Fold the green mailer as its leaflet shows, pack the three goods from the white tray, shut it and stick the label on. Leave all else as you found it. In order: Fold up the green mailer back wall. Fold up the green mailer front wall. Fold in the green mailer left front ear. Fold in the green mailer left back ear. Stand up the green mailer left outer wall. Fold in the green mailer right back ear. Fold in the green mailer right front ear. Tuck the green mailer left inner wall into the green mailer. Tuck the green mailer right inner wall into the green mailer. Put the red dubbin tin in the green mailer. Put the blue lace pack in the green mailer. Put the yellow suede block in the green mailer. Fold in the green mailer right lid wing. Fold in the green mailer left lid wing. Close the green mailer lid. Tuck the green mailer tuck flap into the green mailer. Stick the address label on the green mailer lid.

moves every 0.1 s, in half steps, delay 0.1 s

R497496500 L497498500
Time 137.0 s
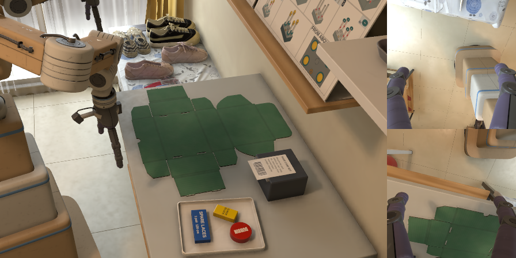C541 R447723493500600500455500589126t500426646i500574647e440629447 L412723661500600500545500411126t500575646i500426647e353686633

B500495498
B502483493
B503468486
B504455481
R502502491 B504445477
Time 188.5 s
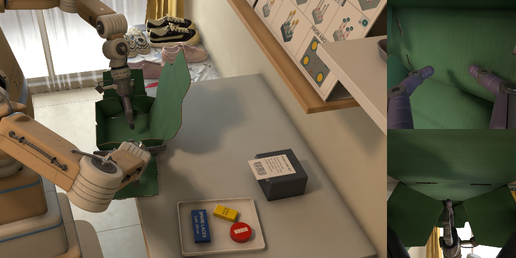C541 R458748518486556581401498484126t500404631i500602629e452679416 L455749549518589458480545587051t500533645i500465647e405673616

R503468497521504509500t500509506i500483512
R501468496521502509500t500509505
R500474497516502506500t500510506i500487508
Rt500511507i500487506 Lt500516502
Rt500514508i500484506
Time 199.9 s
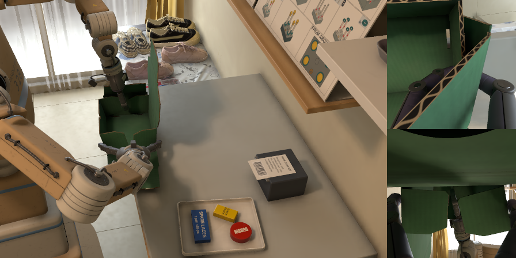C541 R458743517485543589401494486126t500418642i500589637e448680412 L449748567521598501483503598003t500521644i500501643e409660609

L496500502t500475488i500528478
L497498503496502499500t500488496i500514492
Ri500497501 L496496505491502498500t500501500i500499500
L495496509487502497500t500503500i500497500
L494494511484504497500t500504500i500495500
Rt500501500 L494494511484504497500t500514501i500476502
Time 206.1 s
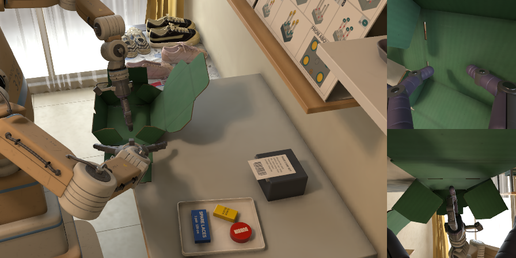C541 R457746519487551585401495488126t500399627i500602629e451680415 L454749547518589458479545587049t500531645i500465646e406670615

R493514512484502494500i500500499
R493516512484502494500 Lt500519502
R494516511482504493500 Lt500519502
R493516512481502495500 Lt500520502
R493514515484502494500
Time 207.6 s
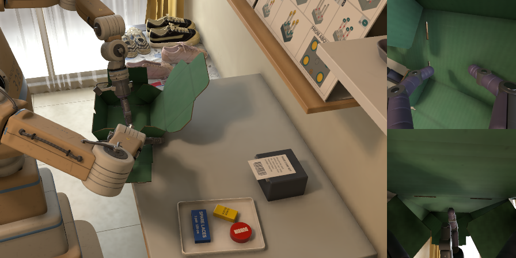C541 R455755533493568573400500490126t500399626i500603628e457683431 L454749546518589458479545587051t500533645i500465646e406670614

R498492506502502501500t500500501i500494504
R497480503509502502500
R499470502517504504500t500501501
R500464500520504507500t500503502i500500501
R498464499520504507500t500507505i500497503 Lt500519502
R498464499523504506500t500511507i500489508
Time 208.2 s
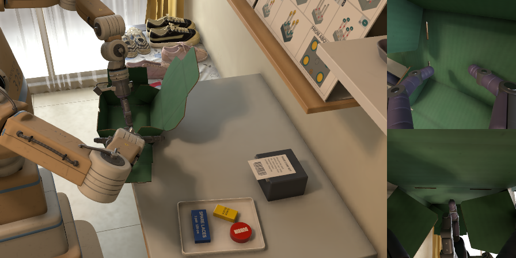C541 R455750533492559580400498492126t500399627i500600630e454684425 L454749546518589458479545587051t500533645i500465646e406670614

R498466496523504506500t500509506i500487509e488502474
R498466496523504506500t500508505i500486508e488502474
R498470499519502505500t500506504i500489505 Lt500518501
R498480499t500513508i500484506
Rt500512508i500487505
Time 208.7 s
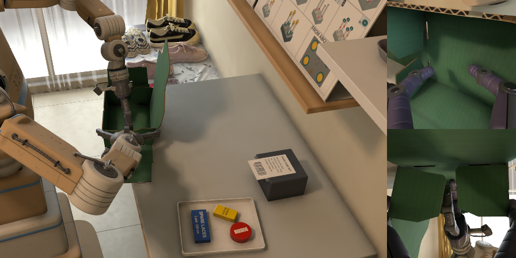C541 R454743532492544589400494494126t500410634i500587639e452685420 L454749546518589458479545587051t500533645i500465646e406670615

Rt500510506i500489504 Lt500518502
Rt500507504i500490504
Rt500506503i500489505
Rt500512506i500483507 Lt500518503
Rt500516508i500477510
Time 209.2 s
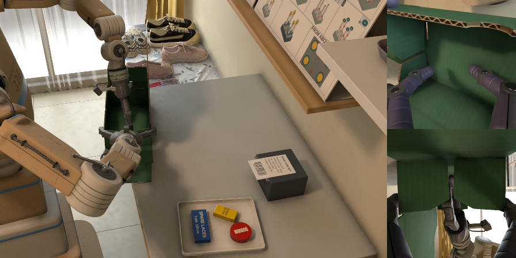C541 R454742532492542590400494494126t500421642i500579642e451685419 L454749546518589458480546587051t500533645i500465646e406670614

R500500503t500516507i500476509
R499500504500500500500i500475509 L497510500
R498502506 L497492500t500517503
R498504506 L497462503
L498422509496496499500t500512501
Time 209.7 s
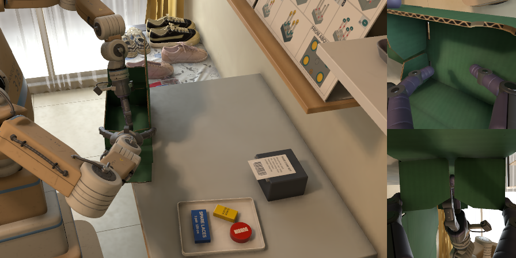C541 R455741531492542590400494494126t500423644i500579643e451685419 L454748546518589457480546587056t500538647i500465646e406669615

R496504499 L498388514497490497500t500498499
R498504493499498502500 L495382527498488499500t500488498e489430529
R502506488499496502500t500515505i500473509 L493390543500490500500t500487498e479432537
R509506479499492502500 L486406561497494500500e465446549
R517504470499488502500 L479428579490498500500e446468565
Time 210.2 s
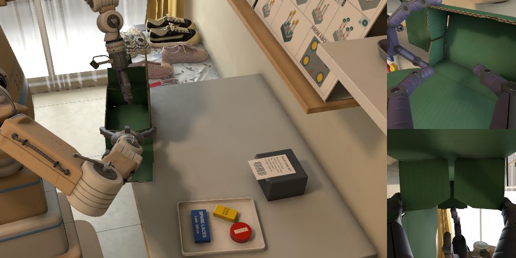C541 R455742531490542590401495492126t500423644i500579643e451684419 L453721553522588458473547584055t500537646i500465646e401653625

R521504463499486502500 L473456595478502498500
R522504461499486502500 L468480611470504496500
R521504465497486500500 L463494620465506495500
R517504470497488500500 L463498617464506493500
R511504478499492502500t500514505i500472508 L468504601465504495500
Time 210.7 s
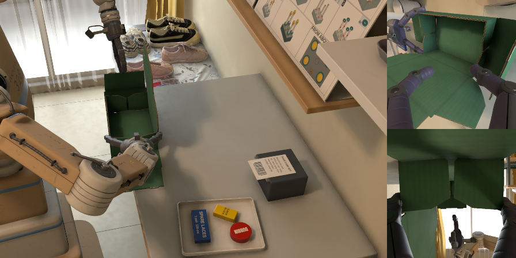C541 R461742523479542588402495480126t500422644i500579644e452681417 L446713579524576439477565572054t500536646i500465646e376658647

R506504484499496502500 L478516580467504493500
L485540555465506492500
L492568535465506489500
L496594523462506486500
L500602510460506485500
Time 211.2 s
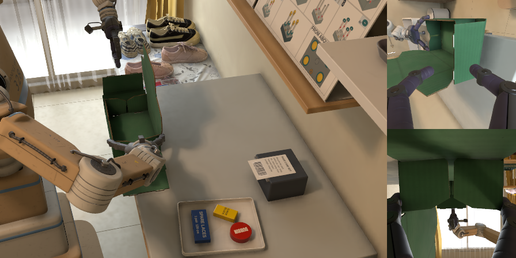C541 R462742521477542588403495477126t500422644i500578644e452680417 L442723595525551418486586549054t500536646i500465646e368671649

L502598488466504488500
L507578467478502492500
L512544448490500497500
Rt500514505i500471508 L514512439
L514492439503500500500
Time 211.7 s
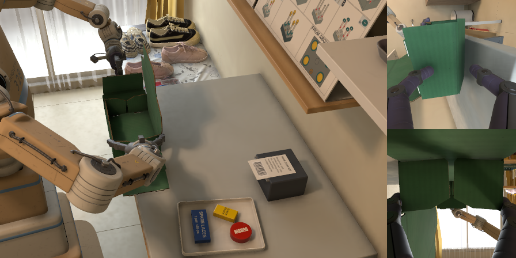C541 R462742521477542588403495477126t500422644i500578644e452680417 L444741589526530408494595529054t500536646i500465646e375686642

L512482445509500502500
L511470446520498504500i500500501e504474508
L511462446533498504500
L511464446547498503500i500501501
L509476445557496503500
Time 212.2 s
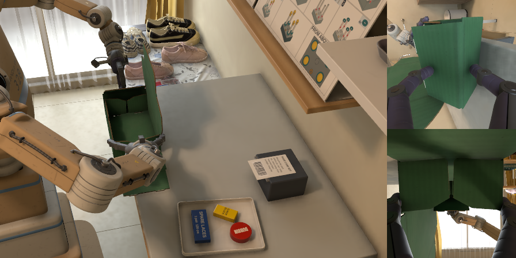C541 R462742521477542588403495477126t500421644i500578644e452680417 L447736575525546415492589545055t500536646i500465647e376680643

L507486451559496505500t500498500i500501500
L506494461551496504500i500503499
L504496477533498501500t500493499i500508498
Li500509498
L498498496
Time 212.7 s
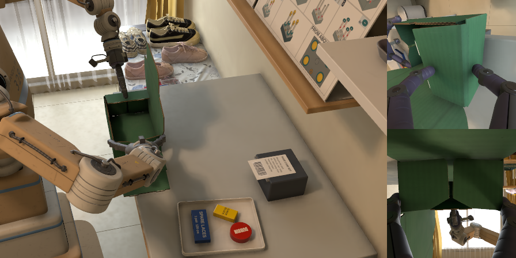C541 R462742520477542588403494477126t500421643i500577644e452680417 L449735567526575440488565575055t500539646i500467646e385671639

hold
hold
R496508499t500509504i500482507
R497510497t500502501i500496502 Li500503500
Rt500499499i500501499 Lt500494499i500501500
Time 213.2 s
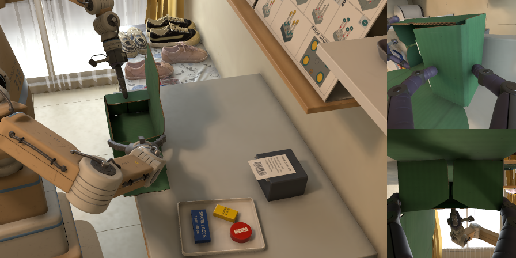C541 R462742520477542588403495477126t500420643i500578644e452680417 L449735567526576441488564576051t500538646i500471645e386671639

Rt500497498i500503498 Lt500496500i500499501
R496504499t500496497i500503497 Lt500499500i500498500
Rt500497498 Lt500497500i500500501
Ri500501499
Lt500498500
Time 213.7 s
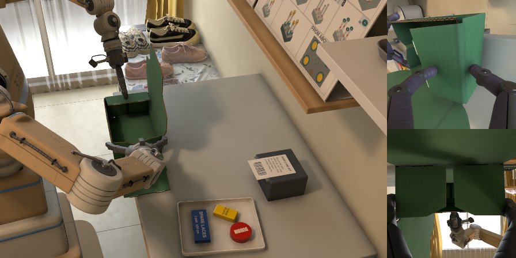C541 R462743520477542588403494477126t500414639i500584640e452680417 L449735567526576440488564576047t500534646i500470646e386671639

hold
Rt500504503i500501500
hold
R497498503i500499500 Li500500499
Rt500503501i500498501
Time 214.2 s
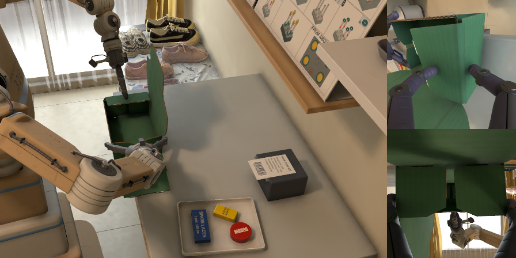C541 R462743520477542588403494477126t500415640i500586639e452680417 L449735567526576440488564576047t500534646i500470647e386671639

hold
hold
hold
R497496500 L498508496523498501500t500494499i500508499
L499518494547498503500
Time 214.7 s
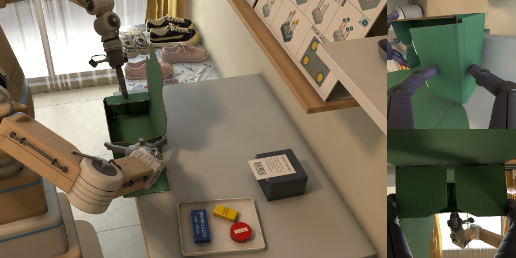C541 R462743520477542588403494477126t500416640i500586639e452681417 L449736567526578444487561579046t500533646i500470646e387670638

L502524491561494504500
L504526493563490506500t500495500i500507499
L505530497559490507500
L504534501553490508500
L503532505539492506500t500496500i500505500e547484409
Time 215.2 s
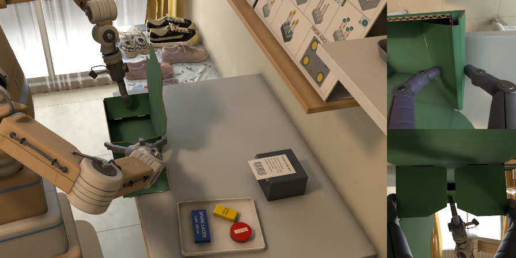C541 R462743520477542588403494477126t500416640i500586639e452681417 L451744566523597490480515597031t500526645i500478645e406662616

L502524507523494504500i500505500e527488439
L500516510t500497500i500506500e512494473
L495510509t500496499i500506499e504494493
L494504511501500498500t500495499i500508498
L496498507t500494499i500508498
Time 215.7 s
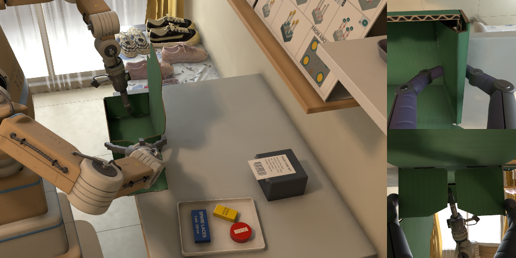C541 R462743520477542588403494477126t500417641i500585640e452680417 L451748568522598501477504597023t500522645i500482645e409659609

Rt500501501i500499500 L495500506t500493498i500509497
L496498505t500493498i500510497
Lt500492498i500511497
L496496502t500493498i500511496
Lt500492498i500511497
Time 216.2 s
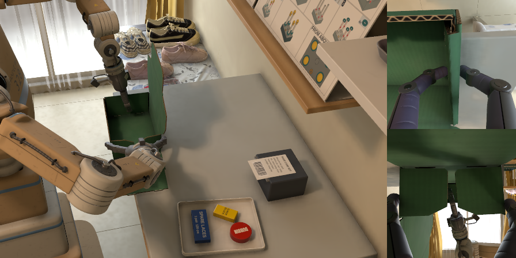C541 R462743520477542588403494477126t500417641i500585639e452680417 L451748569522598501477504597009t500515644i500490643e409660610

Lt500491497i500511496
Lt500490497i500511496
Ri500498501 Lt500489496i500513495
Lt500488496i500514494
L496496502t500488495i500516492
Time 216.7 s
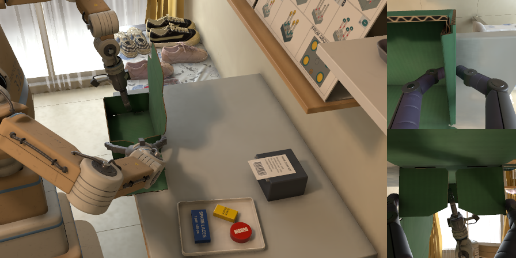C541 R462743520477542588403494477126t500417641i500586639e452680417 L451748569522598501477504597004t500513644i500492644e409660610

Lt500486495i500517492
Lt500486494i500519491
Lt500485494i500520490
L497498500t500484492i500523488
R498498499i500499501
R498498496t500501500i500501500 Lt500482491i500525486
R502496473498502499500t500499499i500501499
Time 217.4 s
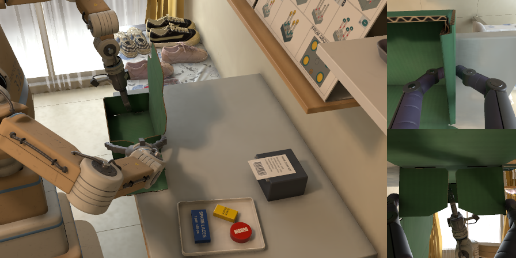C541 R462743519477542588403494477126t500417641i500586639e452680417 L451748570522598501477504597003t500512644i500492644e409660610

R508490437497506500500 Lt500480490i500527484
R509488430497508500500t500496497i500499500
R503492459 Lt500479489i500529482
R499496492i500500501
Lt500478488i500531480
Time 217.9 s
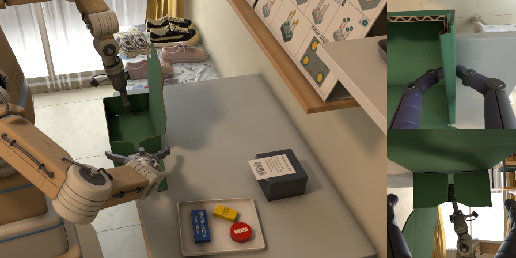C541 R464742508480544588402494481126t500414638i500586639e448677409 L451748569522598501477504597003t500511644i500492644e409660610

hold
Lt500477487i500533479
R494494498498500499500t500504503i500493504 Lt500476487i500534478
R479482488498498496500t500510507i500486508 Lt500475486i500535477
R465468479495498493500i500487507 Lt500475485i500535475
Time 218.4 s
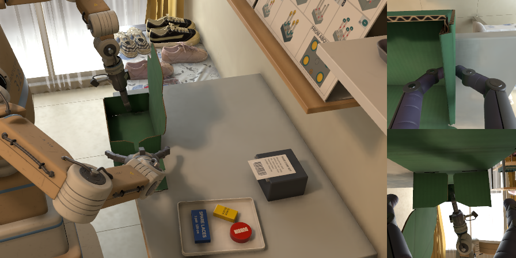C541 R463741508480544587402495481126t500417641i500581642e447676407 L451748570522598501477504597002t500511644i500492645e409660610

R463460482494496492500t500510505i500488504 Lt500474485i500536475
R471456497495496493500t500509502i500489501 Li500537474
R480450512494496495500t500508501i500487500
R484448526494498495500t500505500i500488500
R486454538495498496500t500507500i500488500
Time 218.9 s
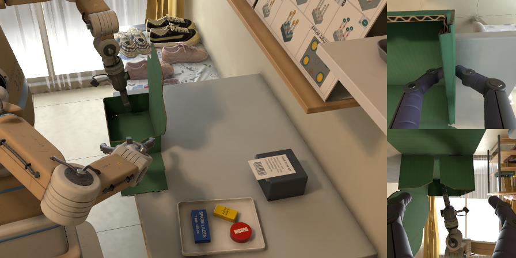C541 R456730507481550584402499479113t500431646i500561647e444670403 L451748570522598501477504597002t500511644i500492644e409660610

R485464550497498497500t500510500i500488500
R486478561t500510500i500488500e534496541
R485488568t500508500i500495500
R488496571t500507500i500495500
R488498571t500507500
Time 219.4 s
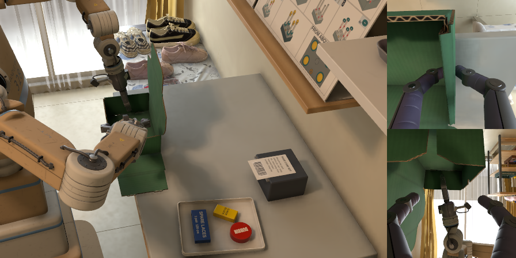C541 R454726521481551584403500478088t500444646i500549647e450669410 L451748570522598501477504597002t500511644i500492644e409660610

R492500572t500508500
R494502573t500498500i500497500
R494506573t500497500
R494508570503500500500t500503500i500500501
R492510572t500502500i500499500
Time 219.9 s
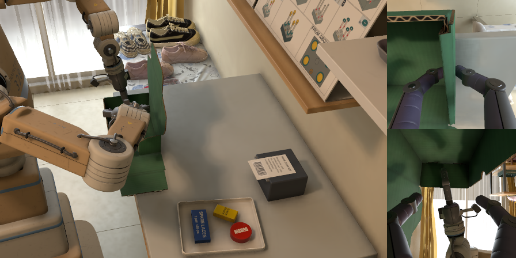C541 R452727541480551584403500477081t500448646i500545647e459674429 L451748570522598501477504597002t500511644i500492644e409660610

R491510570506502499500t500503500
R490510572506502499500t500503500i500501500e509520565
R488512568507502501500t500502500i500499500e504524563
R487512562507500501500t500503500i500502500e501524558
R485514555507500501500i500501500
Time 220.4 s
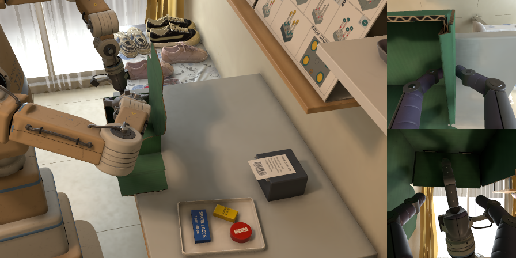C541 R450730557480547586403500478076t500452646i500545647e461679442 L451748570522598501477504597002t500511644i500492644e409660610

R487508544
R490504531503502500500
R493502518
hold
hold
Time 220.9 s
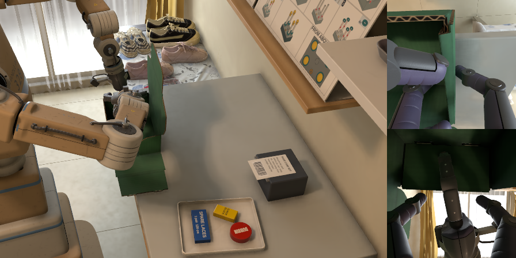C541 R448733566480544588402500478076t500454646i500546647e460684451 L451748570522598501477504597002t500511644i500492644e409660610

hold
R498502499 Lt500478488i500532479
R500508497 Lt500480490i500529483
R498512499 Lt500482491i500526485
R498514499 Lt500484492i500524486
R498516499 Lt500485493i500523488
